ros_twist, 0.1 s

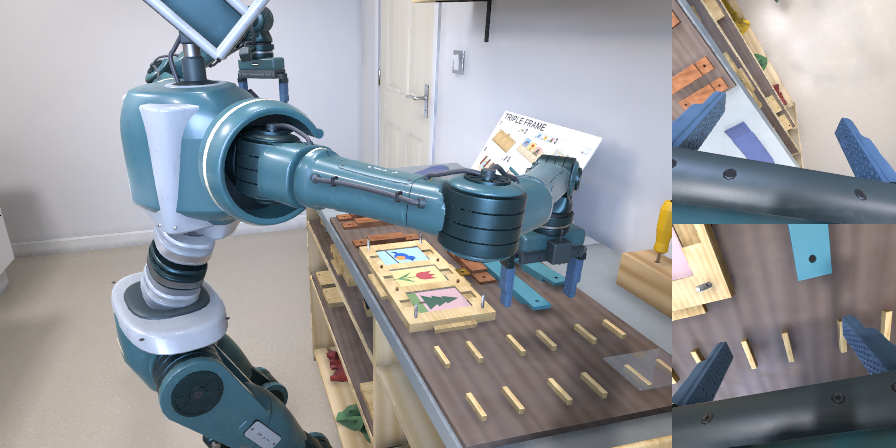R 446 -411 82, 1 1 -100, 94 -34 0, 110. L 302 331 326, 0 -1 -100, -47 88 -1, 110. Base. Camera -243 -872 515, 49 79 -36, 84 -54 -2

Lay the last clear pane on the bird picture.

right_twist: {linear: {x: 0.047, y: -0.235, z: 0.000}, angular: {x: 0.00, y: 0.00, z: 0.00}}
right_gripper: {position: 0.110}
left_twist: {linear: {x: 0.000, y: 0.000, z: 0.000}, angular: {x: 0.00, y: 0.00, z: 0.00}}
left_gripper: {position: 0.110}
cmd_vel: {linear: {x: 0.000, y: 0.000}, angular: {z: 0.00}}
